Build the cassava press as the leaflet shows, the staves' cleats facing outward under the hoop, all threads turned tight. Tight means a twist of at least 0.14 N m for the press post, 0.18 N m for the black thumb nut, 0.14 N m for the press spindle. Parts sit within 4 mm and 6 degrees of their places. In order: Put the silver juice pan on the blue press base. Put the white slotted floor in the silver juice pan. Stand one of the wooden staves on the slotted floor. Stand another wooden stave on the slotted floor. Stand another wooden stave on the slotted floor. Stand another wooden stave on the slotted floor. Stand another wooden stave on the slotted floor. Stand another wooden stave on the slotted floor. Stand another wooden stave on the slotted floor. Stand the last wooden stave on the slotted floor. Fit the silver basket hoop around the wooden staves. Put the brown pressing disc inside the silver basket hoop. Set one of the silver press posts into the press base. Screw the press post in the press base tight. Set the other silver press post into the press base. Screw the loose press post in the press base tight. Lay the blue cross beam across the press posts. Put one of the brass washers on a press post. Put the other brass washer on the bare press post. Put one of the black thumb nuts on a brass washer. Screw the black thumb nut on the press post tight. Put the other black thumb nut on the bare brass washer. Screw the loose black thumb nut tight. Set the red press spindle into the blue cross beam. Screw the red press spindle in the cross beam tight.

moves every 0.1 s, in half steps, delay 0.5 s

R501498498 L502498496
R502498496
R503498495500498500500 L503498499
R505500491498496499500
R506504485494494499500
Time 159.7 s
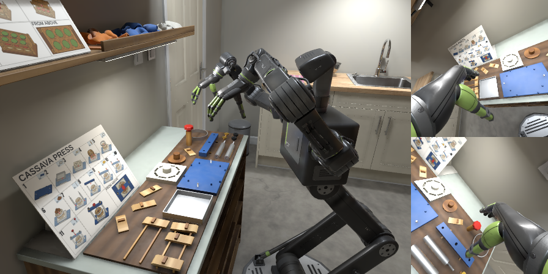C523 R498604602500600500401500490096t515488623i521606624m504606625r487607622l472604602e564606642 L519586503500600500600500509096t515512623i521394624m504394625r487393622l472396602e554549429

R508506480492492498500
R511508474488490496500
R514508469487488495500
R517508464484486496500e522496509
R521508459480486494500e525494509
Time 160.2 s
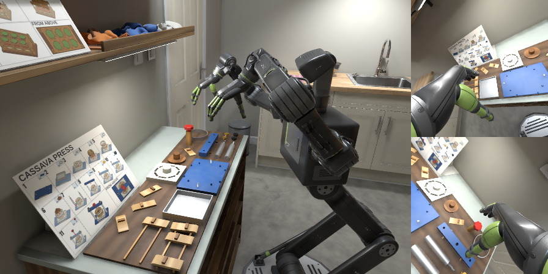C523 R498604601501600499401500488096t515488623i521606624m504606625r487607622l472604602e564606642 L519586503500600500600500509096t515512623i521394624m504394625r487393622l472396602e554549429

R524508454477484492500e525496509
R527506449473484491500
R531504446471484491500
R534498443467486489500
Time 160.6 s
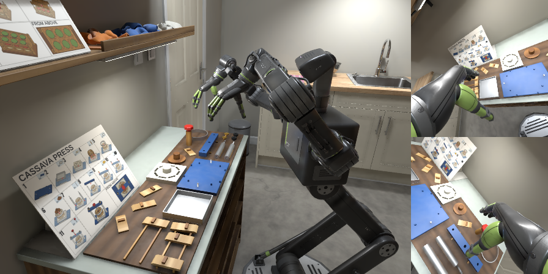C523 R501607594504599489402502479096t515488623i521606624m504606625r487607622l472604602e567606643 L519586503500600500600500509096t515512623i521394624m504394625r487393622l472396602e554549429

R538492441463486485500
R540486442459488483500
R540480442456492481500
R538472441452494479500
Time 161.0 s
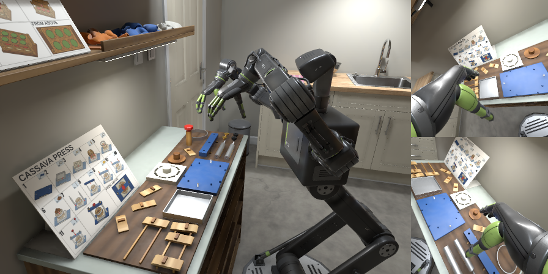C523 R506609584512596474405503468096t515488623i521606624m504606625r487607622l472604602e570606644 L519586503500600500600500509096t515512623i521394624m504394625r487393622l472396602e554549429

R534464443450498476500
R527456449449504473500
R519450456448510470500e535470503
R508446463447514468500e534462500
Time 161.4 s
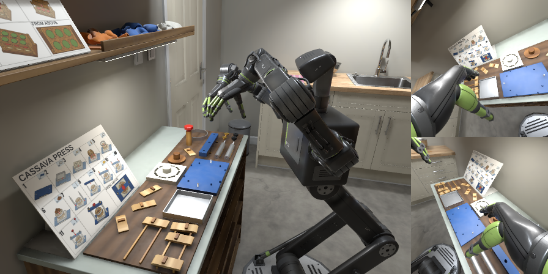C523 R515607571525583450409503459096t515488623i521606624m504606625r487607622l472604602e576604645 L519586503500600500600500509096t515512623i521394624m504394625r487393622l472396602e554549429

R495444470447518463500e530462500
R479444480446524460500e522468498
R464442490446530456500e520468497
R451446503446536451500e518468496
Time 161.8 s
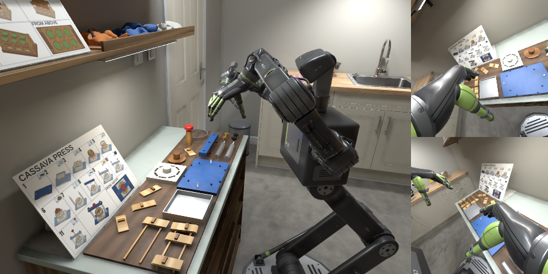C523 R522598559538553424409504458096t515488623i521606624m504606625r487607622l472604602e582600647 L519586503500600500600500509096t515512623i521394624m504394625r487393622l472396602e554549429

R442450517446538449500e516470495
R431454532443540445500e512474495
R426460547442542442500e509482496
R424466559439542441500e507492499
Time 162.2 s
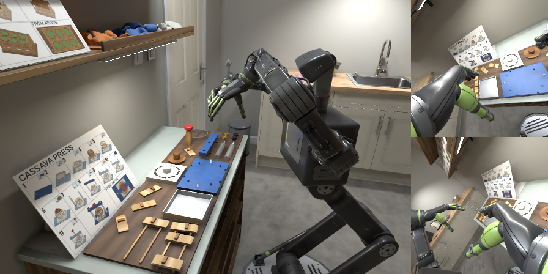C523 R519584553533509406406515469096t515488623i521606624m504606625r487607622l472604602e588593647 L519586503500600500600500509096t515512623i521394624m504394625r487393622l472396602e554549429

R428474568433540438500e504500500
R433484576430538436500
R441496578428534435500
R449508575425530436500e498516504
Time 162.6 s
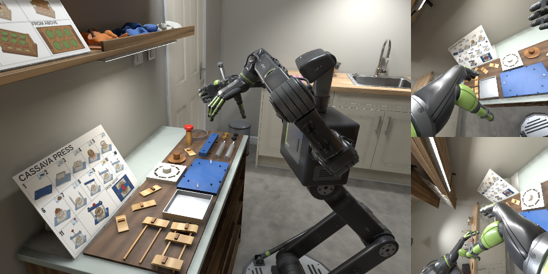C523 R504573559499463407411543484096t515488623i521606624m504606625r487607622l472604602e591587646 L519586503500600500600500509096t515512623i521394624m504394625r487393622l472396602e554549429

R459520569424528435500e495520504
R468536560421526431500e495518504
R479548548417522427500e489522503
R490558531412520422500e482528504
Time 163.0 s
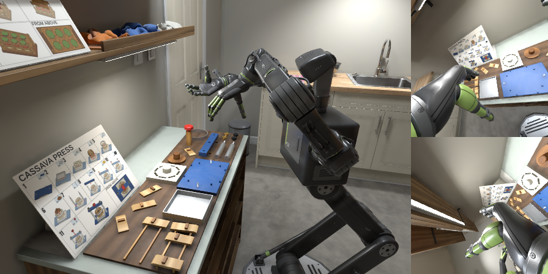C523 R487568576451437440434572478096t515488623i521606624m504606625r487607622l472604602e593586645 L519586503500600500600500509096t515512623i521394624m504394625r487393622l472396602e554549429

R501564514411518419500
R511562501415518421500
R521554491422518425500
R526544484432516432500
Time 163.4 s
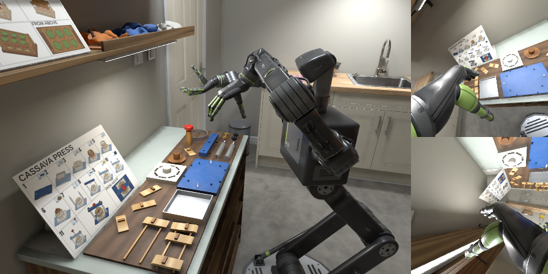C523 R477575592413452489465576445096t515488623i521606624m504606625r487607622l472604602e592589646 L519586503500600500600500509096t515512623i521394624m504394625r487393622l472396602e554549429

R529536484439516436500
R532530483443516441500
R533524484450516444500
R535518485457516448500e471532491
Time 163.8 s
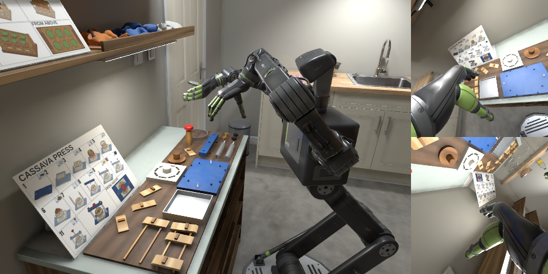C523 R477591596402511516490540409096t515488623i521606624m504606625r487607622l472604602e587595647 L519586503500600500600500509096t515512623i521394624m504394625r487393622l472396602e554549429

R534514486461516450500e468536492
R533512488464514452500e472532492
R532506490470512457500e479526493
R532506490473512461500e481524492
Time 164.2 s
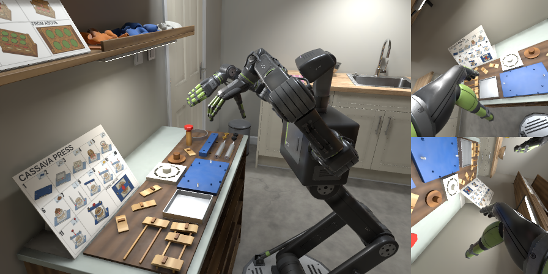C523 R485601593421560511488501401096t515488623i521606624m504606625r487607622l472604602e580602646 L519586503500600500600500509096t515512623i521394624m504394625r487393622l472396602e554549429

R529504493477510463500e483522493
R528502494481508467500e489520494
R525502495484508471500e489516494
R520500497486506475500e493516496
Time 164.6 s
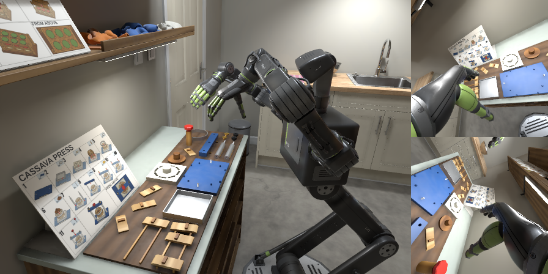C523 R493605590449586497473481406096t515488623i521606624m504606625r487607622l472604602e575608645 L519586503500600500600500509096t515512623i521394624m504394625r487393622l472396602e554549429

R517500498489504478500e493516496 L502500496
R515498497492504485500e493508496
R513498498495504488500e495506497
R508498497497502492500
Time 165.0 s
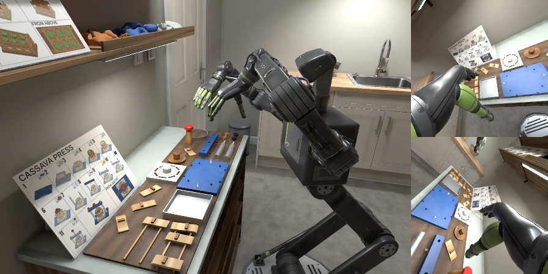C523 R500606589471595485460474412096t515488623i521606624m504606625r487607622l472604602e571613644 L519586503500600500600500509096t515512623i521394624m504394625r487393622l472396602e554549429

R505498498
hold
R501498498500500500500
hold
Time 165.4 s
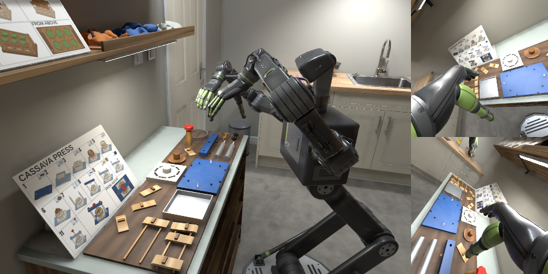C523 R503607588485596479453474416096t515488623i521606624m504606625r487607622l472604602e570616643 L519586503500600500600500509096t515512623i521394624m504394625r487393622l472396602e554549429

hold
hold
R504496497
R505494496
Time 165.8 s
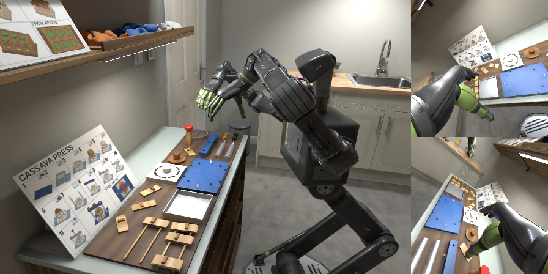C523 R504607588487597478452474416096t515488623i521606624m504606625r487607622l472604602e569616642 L519586503500600500600500509096t515512623i521394624m504394625r487393622l472396602e554549429

hold
R502496496
hold
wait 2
R501490498e500496500 L501490498e499492502
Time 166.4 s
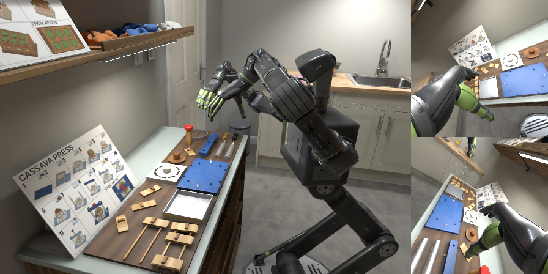C523 R504607588487597478452474416096t515488623i521606624m504606625r487607622l472604602e569616643 L519586503500600500600500509096t515512623i521394624m504394625r487393622l472396602e554549429

R501476498e500480500 L501476498e499478502
R501460498e500464500 L504462497e499462502
R502448496e498454499 L504450497e501454503
R502442496e496452500 L502444496e503452504
R501450498e498456499 L501450498e501456503
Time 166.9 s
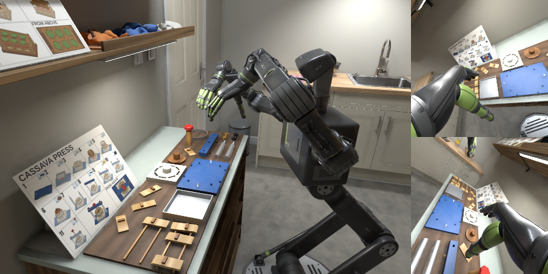C523 R504607588487597478452474416096t515488623i521606624m504606625r487607622l472604602e569616642 L519586503500600500600500509096t515512623i521394624m504394625r487393622l472396602e554549429

R503454499e500458500 L503454499e499456502
R503454499e502458501 L503456499e499456502
R502454496e502458501 L504456497e499456502
R502458496e502458501 L504458497e500458500
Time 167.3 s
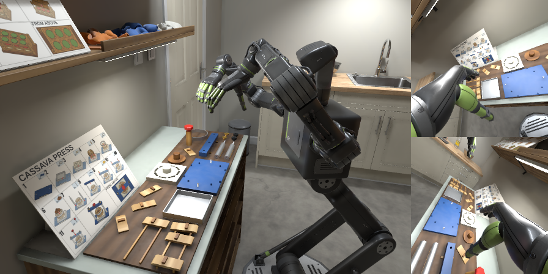C523 R504598588487597478452474416096t515488623i521606624m504606625r487607622l472604602e569609642 L519577503500600500600500509096t515512623i521394624m504394625r487393622l472396602e554542429

R504466497e506466501 L504468497e498462499
R504480497e508478502 L502482496e496474498
hold
hold
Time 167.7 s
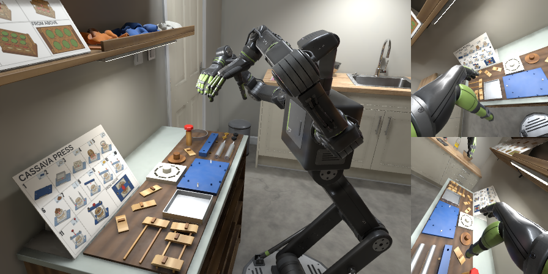C523 R504588588487597478452474416096t515488623i521606624m504606625r487607622l472604602e568600642 L519567503500600500600500509096t515512623i521394624m504394625r487393622l472396602e554532429

hold
hold
hold
B500501494
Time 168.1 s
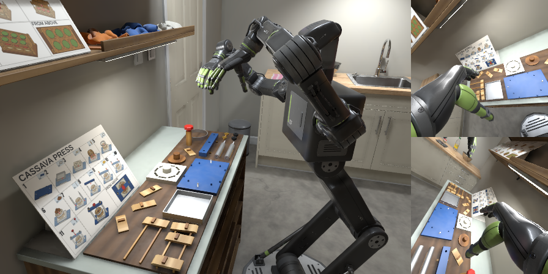C523 R504582588487597478452474416096t515488623i521606624m504606625r487607622l472604602e569592642 L519562503500600500600500509096t515512623i521394624m504394625r487393622l472396602e554525429

B499504480
B498508463
B497511449
B497513439
B497514433
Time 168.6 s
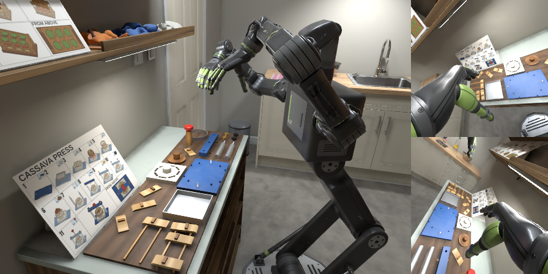C523 R504582588487597478452474416096t515488623i521606624m504606625r487607622l472604602e569592642 L519562503500600500600500509096t515512623i521394624m504394625r487393622l472396602e554525429

B497514435
B497512441
B498510451
B499507466
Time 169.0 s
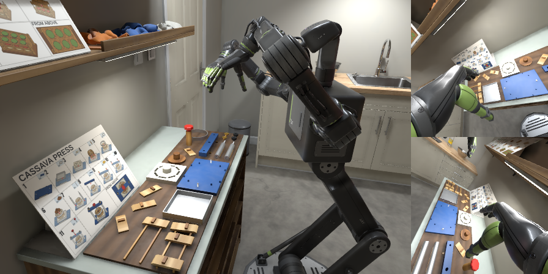C523 R513582595485597479444474421096t515488623i521606624m504606625r487607622l472604602e583592643 L519562509500600500600500499096t515512623i521394624m504394625r487393622l472396602e547525431

B499503484
L501498498
hold
hold
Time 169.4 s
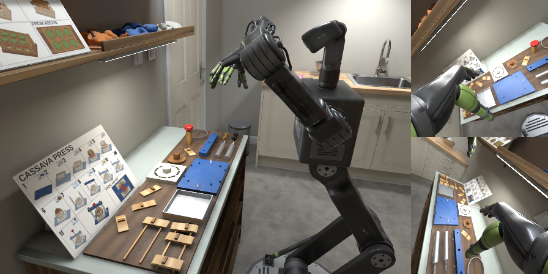C523 R534582606481597483429474435096t515488623i521606624m504606625r487607622l472604602e614592639 L522562521500600500598500478096t515512623i521394624m504394625r487393622l472396602e532525441

hold
hold
hold
Li501500500r500505501
